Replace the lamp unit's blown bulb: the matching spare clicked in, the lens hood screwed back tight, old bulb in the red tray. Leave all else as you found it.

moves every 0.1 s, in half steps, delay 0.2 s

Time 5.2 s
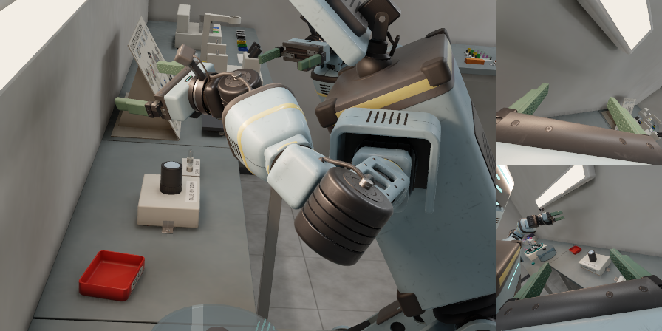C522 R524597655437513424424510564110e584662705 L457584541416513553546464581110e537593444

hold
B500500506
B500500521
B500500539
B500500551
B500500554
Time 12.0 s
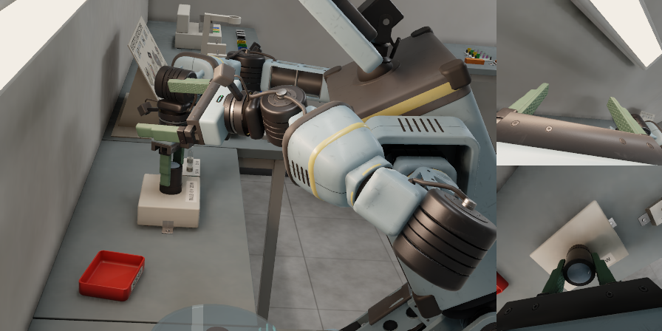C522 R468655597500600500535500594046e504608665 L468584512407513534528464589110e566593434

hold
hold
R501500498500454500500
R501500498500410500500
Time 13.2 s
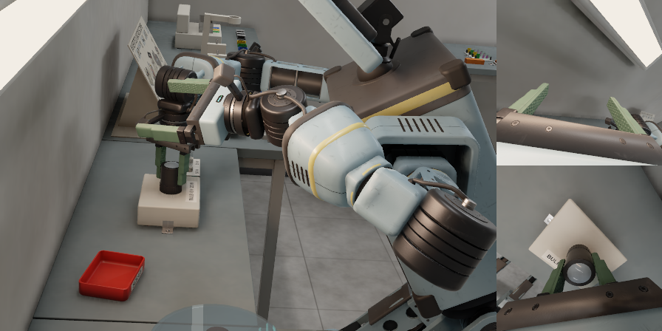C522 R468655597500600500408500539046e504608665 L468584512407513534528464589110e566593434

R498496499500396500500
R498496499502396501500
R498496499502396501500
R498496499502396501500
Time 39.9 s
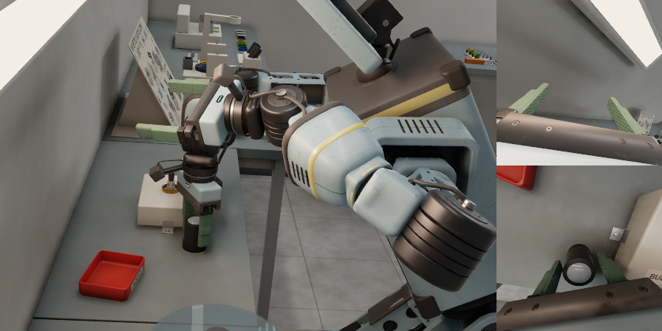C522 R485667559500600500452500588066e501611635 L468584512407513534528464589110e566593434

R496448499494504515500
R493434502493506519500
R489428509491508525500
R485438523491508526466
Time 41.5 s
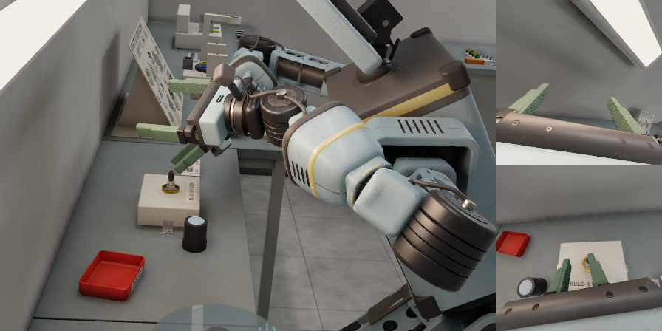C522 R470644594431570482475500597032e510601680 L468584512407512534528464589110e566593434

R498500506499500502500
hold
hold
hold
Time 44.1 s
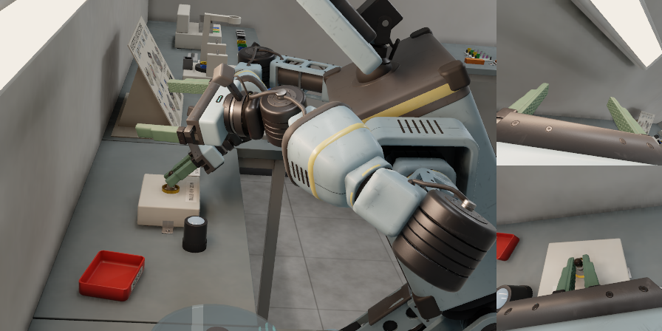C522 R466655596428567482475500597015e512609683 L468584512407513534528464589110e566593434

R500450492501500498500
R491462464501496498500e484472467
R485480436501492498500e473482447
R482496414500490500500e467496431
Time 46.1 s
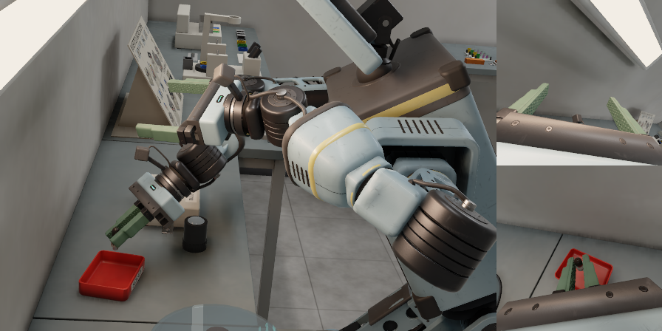C522 R450653519433563460449499586015e504612616 L468584512407513534528464589110e566593434

hold
hold
R499510502
R500522500
R500542500e502516499
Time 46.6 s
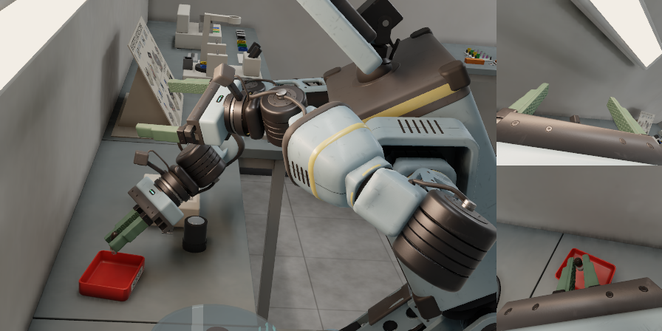C522 R450654519433562460449499586015e504612616 L468584512407513534528464589110e566593434

R500554500
R500552500
R500542500
R500528500
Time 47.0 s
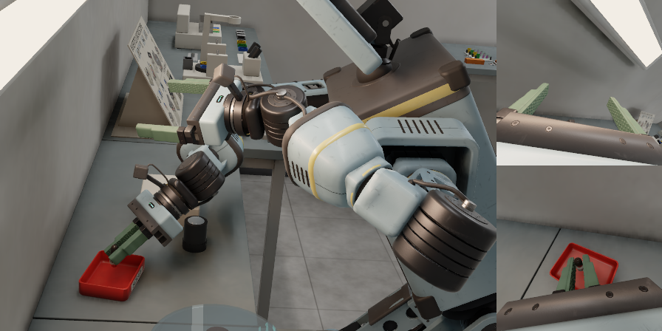C522 R450663519433562460449499586015e505618615 L468584512407513534528464589110e566593434

R500514500
hold
R500508500
hold
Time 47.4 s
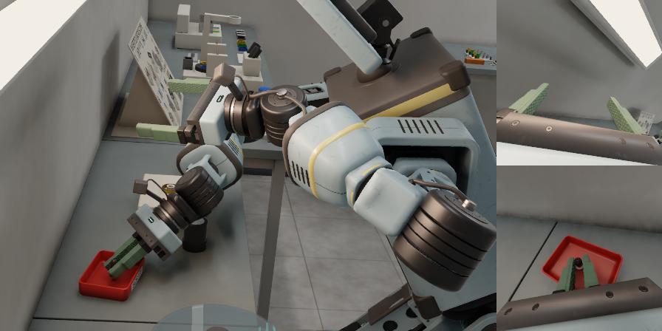C522 R450668519432562460449499586015e505620615 L468584512407512534528464589110e566593434

hold
R500500500500500500500
hold
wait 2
R498500499500500500516
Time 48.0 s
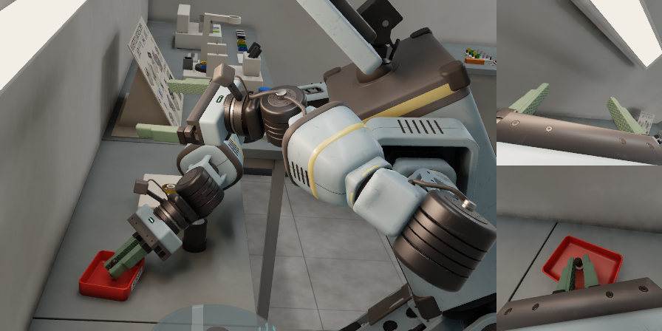C522 R450668519432562460449499586015e505620615 L468584512407513534528464589110e566593434

hold
hold
hold
R502496501
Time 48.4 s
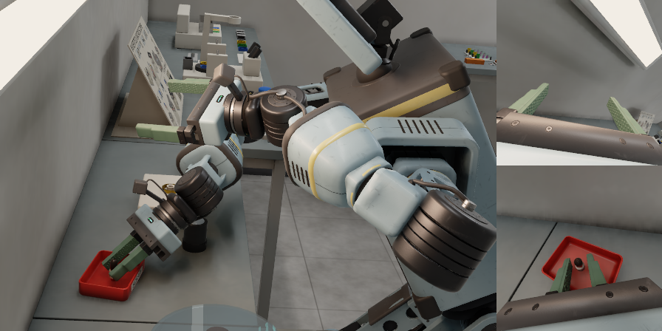C522 R449668519432562460449499586031e505620615 L468584512407513534528464589110e566593434

R502488501501500498500
R499468502
R499440502
R504422509
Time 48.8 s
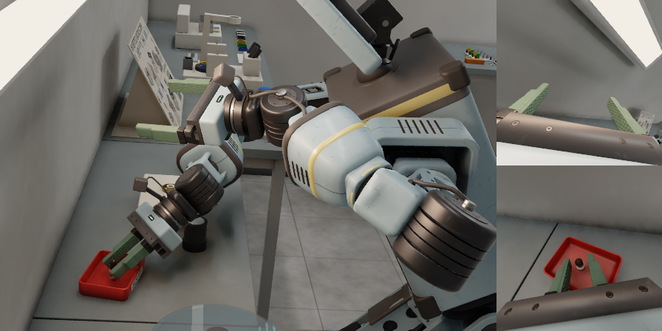C522 R450666519433562460449500586031e505619615 L468584512407512534528464589110e566593434

R508428529501504498500
R512446553501506498500
R515470579501510498500e484472570
R521490597501512498500e486480586
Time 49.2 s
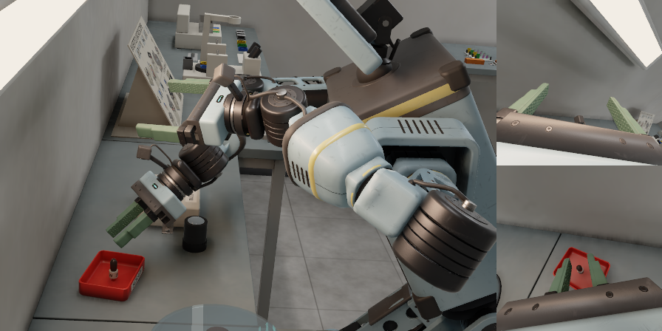C522 R451651524432563461450500587031e503611619 L468584512407512534528464589110e566593434

R522500606501514496500e491490591
R522502608501514496500e496494595
R524502608501514496500e502496590
R524504608501512496500e508496591
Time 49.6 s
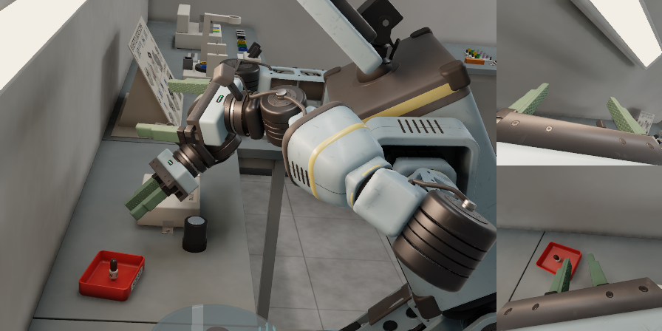C522 R455648545430564468458501591031e500607637 L468584512407512534528464589110e566593434

R524504608501512496500e513496593
R524504608501514496500e518498590
R524502608501514496500e524496586
R523504610501514496500e530496585
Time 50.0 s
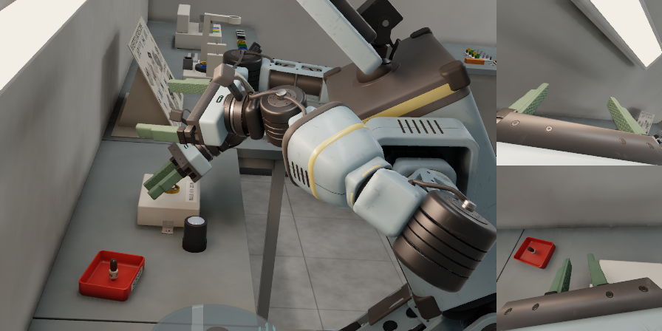C522 R461648569429566474467501594031e502606657 L468584512407512534528464589110e566593434

R523502610501514496500e537496591
R523502610501514496500e543498585
R526502609501514496500e549498584
R524502608501514496500e556498582
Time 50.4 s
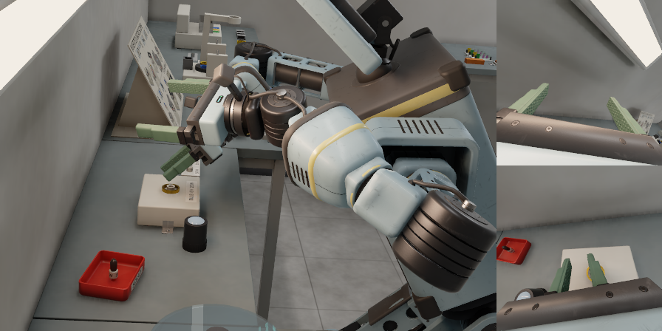C522 R466648596428568483478501598031e511605682 L468584512407512534528464589110e566593434

R524504608503514497500e562500582
R524500608501514498500e572500578
R526502609501512496500e583502581
R524500608501512496500e588500570
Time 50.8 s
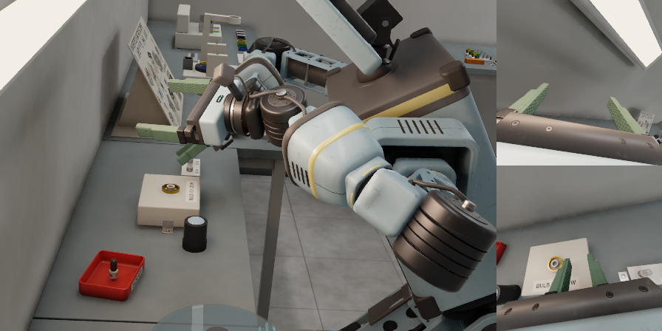C522 R471648617428569490487501599031e521605696 L468584512407512534528464589110e566593434

R524500608501514496500e595502568
R524504606501514498500e601504562
R523510604501512498500
R522516593501510498500
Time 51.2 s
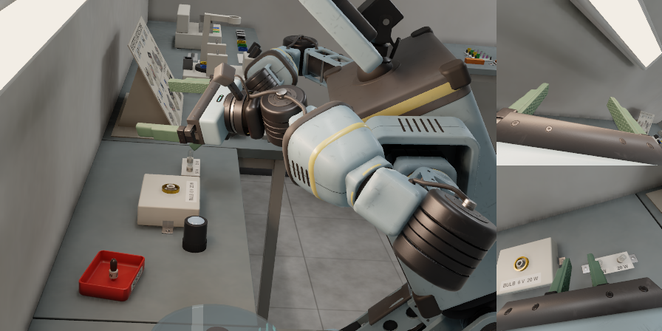C522 R476649641429571497497501600031e541605712 L468584512407513534528464589110e566593434

R519540572
R515552550501504498500
R512544532
R508530517
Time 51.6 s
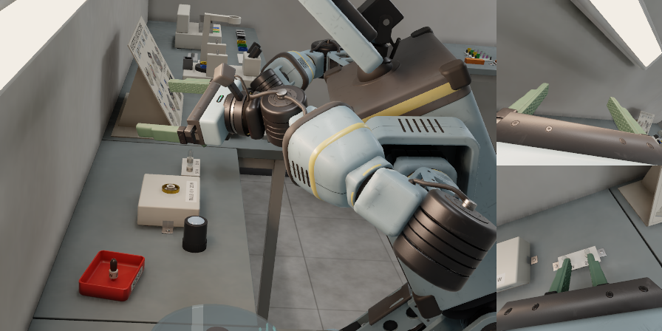C522 R481655659430572501503501600031e561608722 L468584512407512534528464589110e566593434

R505514505
hold
hold
hold
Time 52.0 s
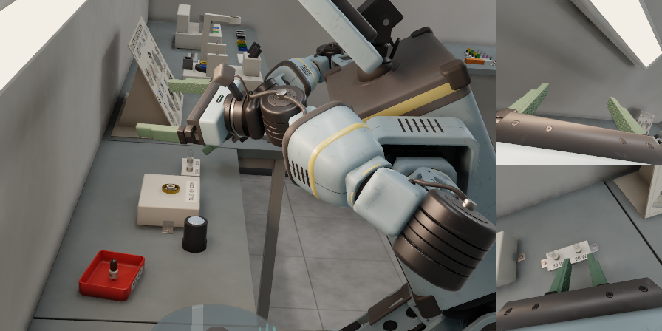C522 R483660662430572502504500600031e566610723 L468584512407512534528464589110e566593434

hold
R492502500
R484506500
R471512500
R458516501
R458520501
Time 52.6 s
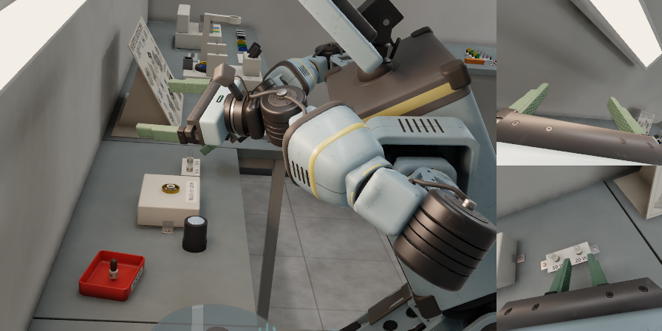C522 R481661662430572502504500600031e565610722 L468584512407513534528464589110e566593434

R465522499
R481518501
R494514500e492500498
Re496498499
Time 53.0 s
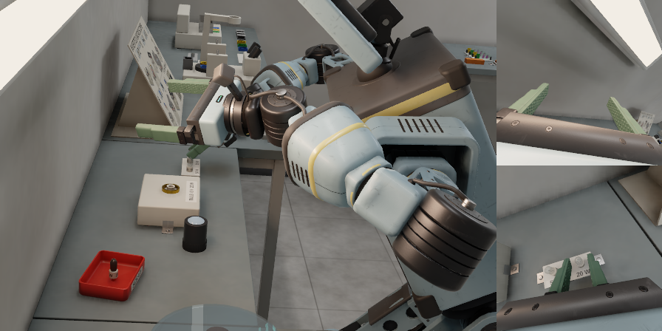C522 R472665662431572502504500600031e558612721 L468584512407513534528464589110e566593434

hold
hold
R502500501500500500470
hold
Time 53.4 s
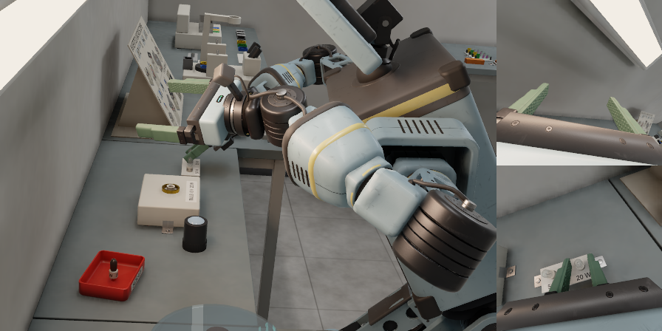C522 R472667662430572502504500600031e557612720 L468584512407513534528464589110e566593434

hold
hold
hold
hold
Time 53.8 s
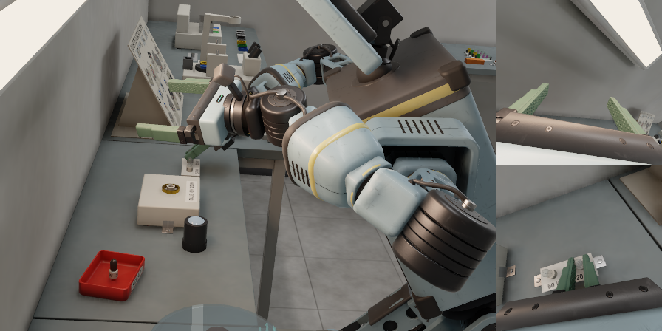C522 R472667662430572502504500600015e558612720 L468584512407512534528464589110e566593434

R500488500
R500470500
R498440499
R498416493
R499422475502496501500e485472496
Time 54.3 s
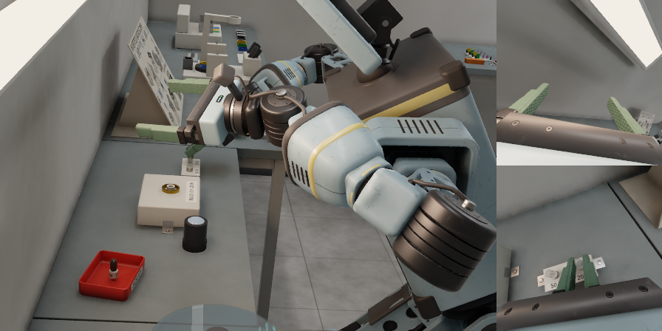C522 R472662662431572502504500600015e558611721 L468584512407513534528464589110e566593434

R495444451502492501500e464474488
R492470423500490500500e435482472
R490490402500490500500e418488465
R491500392500488500500e411492454
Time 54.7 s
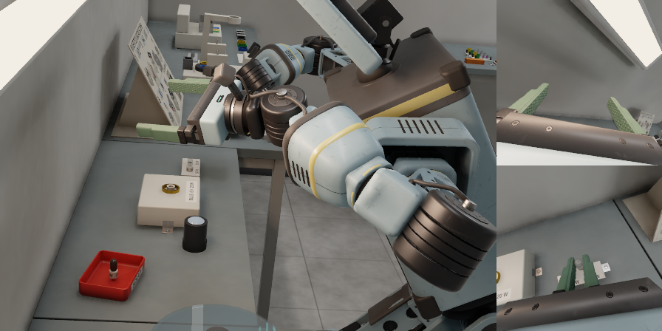C522 R471647655430572500500500600015e555606719 L468584512407512534528464589110e566593434

R491502392500486500500e412492444
R491502392500486500500e414494436
R490500393500486500500e419498432
R491498392498486499500e426496430
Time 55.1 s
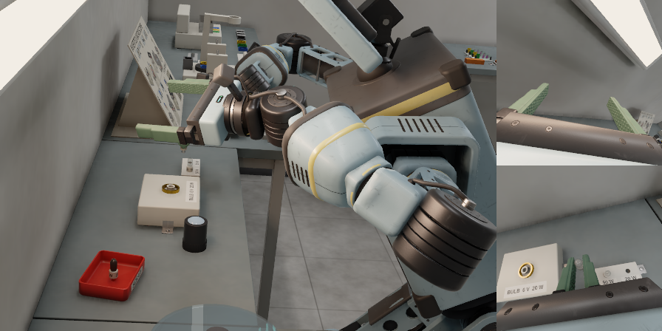C522 R469647631431572493490500600015e536603709 L468584512407513534528464589110e566593434

R490500393500488500500e430494422
R490500395499488502500e439494423
R493508407500488500500
R496518441500492500500
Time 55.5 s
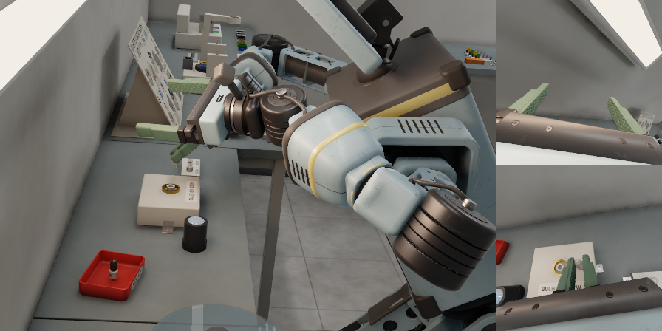C522 R467647607432572487481500598015e519602693 L468584512407512534528464589110e566593434

R498522477
R499516496
R500508500
hold
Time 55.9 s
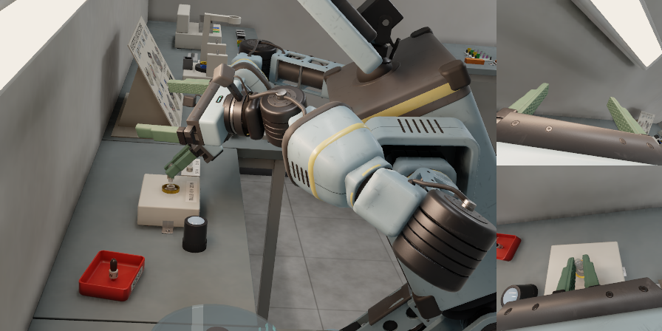C522 R466651596432572484476500597015e511604682 L468584512407513534528464589110e566593434

hold
hold
R502504501
R502510501
R502514501
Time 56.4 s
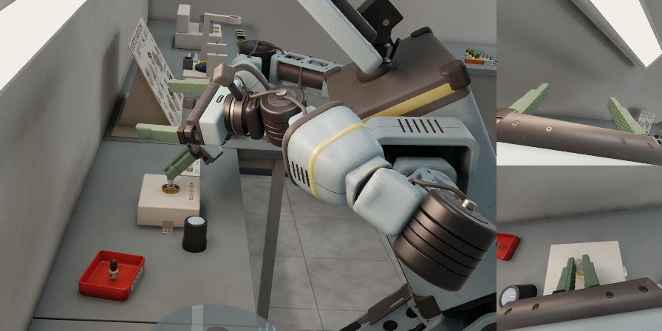C522 R466651596432572483476500597015e511605682 L468584512407513534528464589110e566593434

R500514500
R500512500
R500510500
R500508500
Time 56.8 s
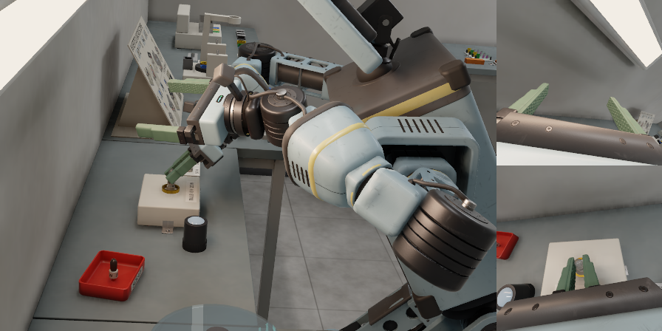C522 R466654596432572483476500597015e511607682 L468584512407513534528464589110e566593434

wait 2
R500512500
R500516500501500496500
R500522500502500494500
R500530500500500492500
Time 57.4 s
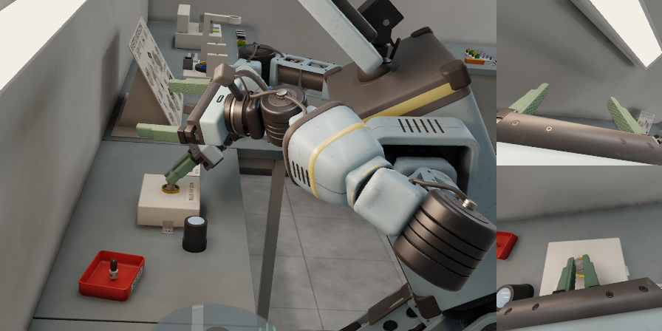C522 R466654596431571483476500597015e511607682 L468584512407512534528464589110e566593434

R502534501
R502538501503500490500
R502540501
hold
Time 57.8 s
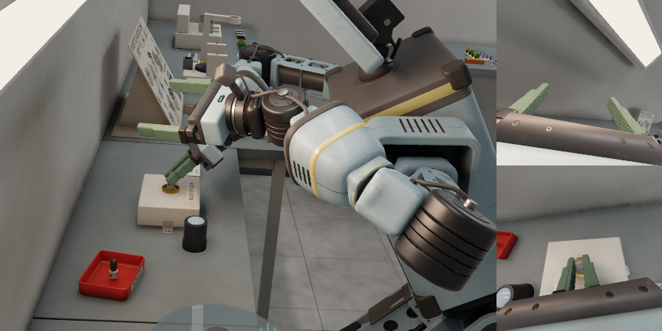C522 R466655596432571483476501597015e511608682 L469584512407512534528464589110e566593434

R502540501
hold
hold
hold
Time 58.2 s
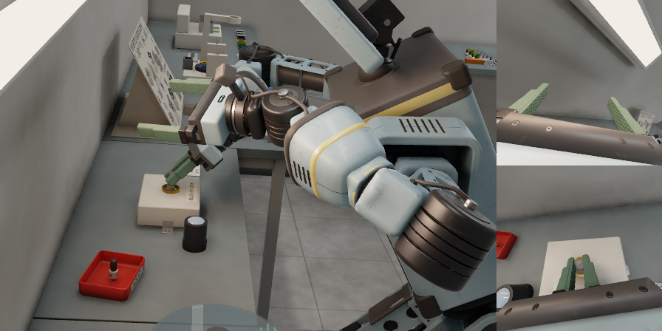C522 R466655596432571483476500597015e511608682 L469584512407512534528464589110e566593434

R500532500e497500497
R500524500502498492500
R500512500501498496500
R500502500501500498500
R500496500500500500500
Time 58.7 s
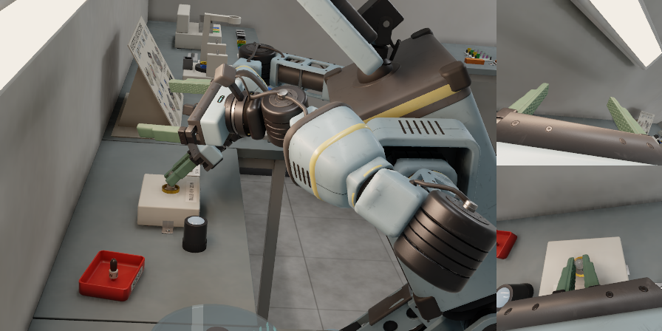C522 R466655596433572483476500597015e511607682 L468584512407512534528464589110e566593434

R500492500
hold
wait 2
R500500500500500500500
hold
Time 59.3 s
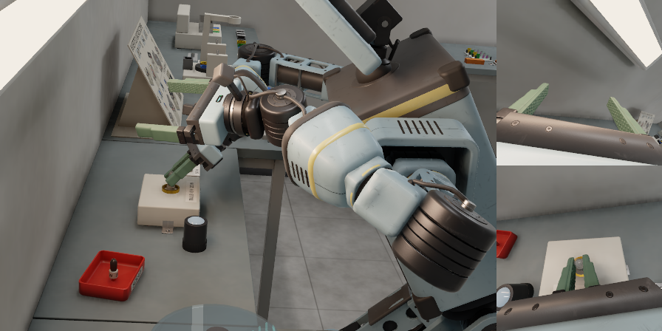C522 R466655596433572483476500597015e511607682 L468584512407513534528464589110e566593434

hold
hold
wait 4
R500500500500500500516
hold
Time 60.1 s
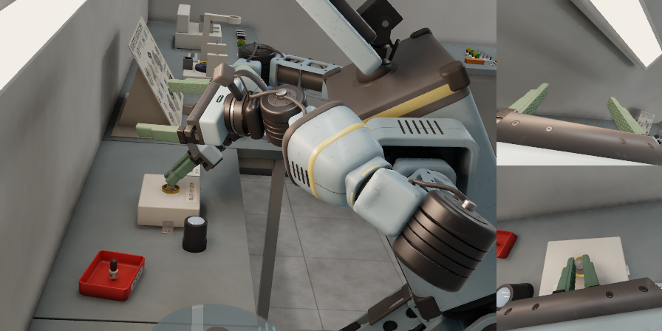C522 R466655596433572483476501597015e511607682 L468584512407512534528464589110e566593434

hold
hold
R500498500
R500486500502498499500
R502468501505494495500
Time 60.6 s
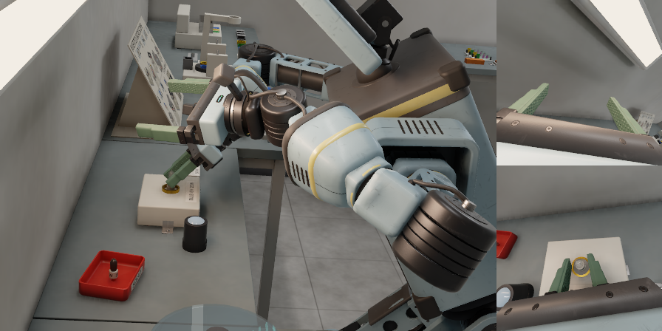C522 R466655596433572483476501597031e511607682 L468584512407513534528464589110e566593434

R504450499508490488500
R505442495511486482500
R509450482512482480500
R517468467512480479540e490460468
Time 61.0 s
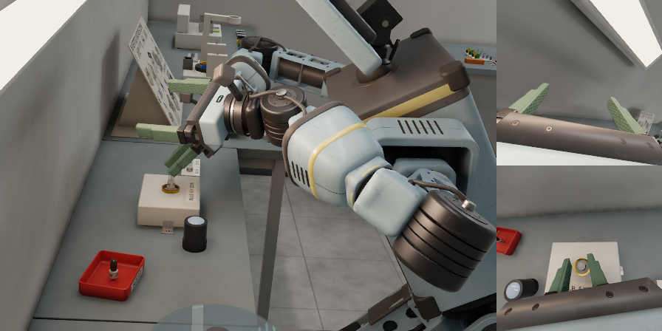C522 R467646596438577483470498595031e512602682 L468584512407512534528464589110e566593434

R524492453515480477500
R529512442515480475500
R530524436516478473500
R531524434515478475500
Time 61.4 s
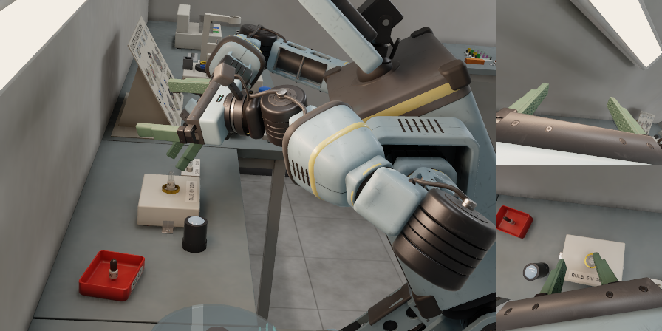C522 R471642588455588483456494589058e509594676 L468584512407513534528464589110e566593434

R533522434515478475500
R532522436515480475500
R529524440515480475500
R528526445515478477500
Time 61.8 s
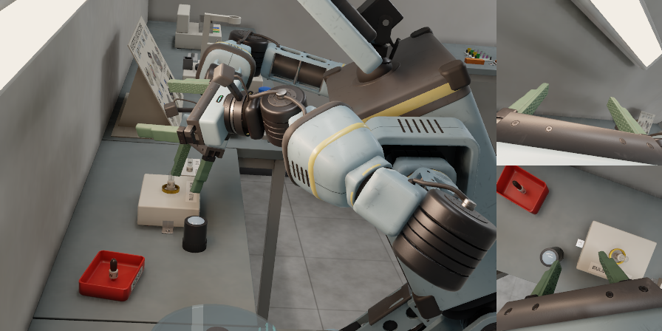C522 R478647574476596488440495580071e503595659 L468584512407513534528464589110e566593434

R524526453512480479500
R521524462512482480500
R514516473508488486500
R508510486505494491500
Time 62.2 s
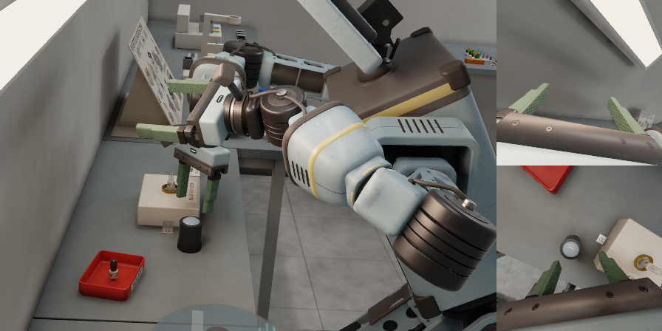C522 R484652562494600496428498569071e501597642 L468584512407513534528464589110e566593434

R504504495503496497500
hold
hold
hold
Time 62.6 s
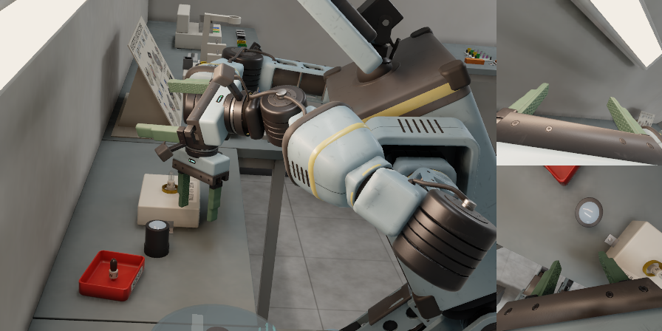C522 R486654559500600500424500565071e501599635 L468584512407513534528464589110e566593434

hold
R491500495
R480500490
R463502483
R448504477
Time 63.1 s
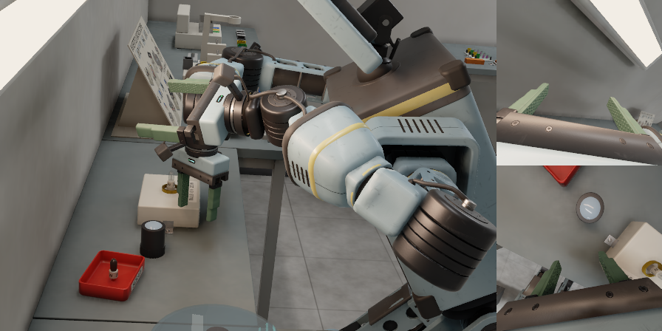C522 R485654559500600500424500565071e501599634 L468584512407512534528464589110e566593434

R437506472
R435510472
R450526478
R471540486
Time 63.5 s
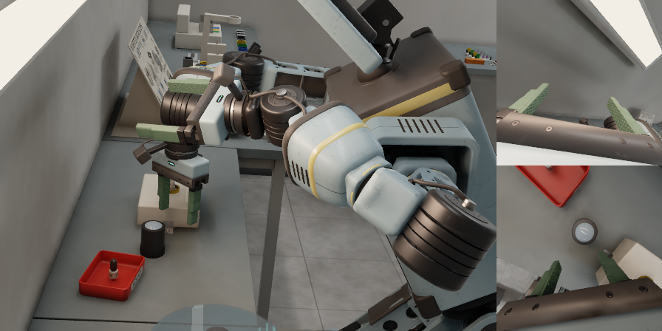C522 R474655554500600500424500565071e502601626 L468584512407513534528464589110e566593434

R486546492
R494546498
R500534500
R500522500
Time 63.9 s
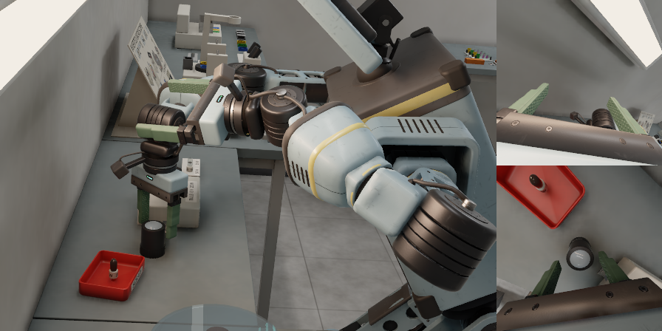C522 R467662551500600500424500565071e504605619 L468584512407513534528464589110e566593434

R500510500
hold
hold
R500500500500500500460
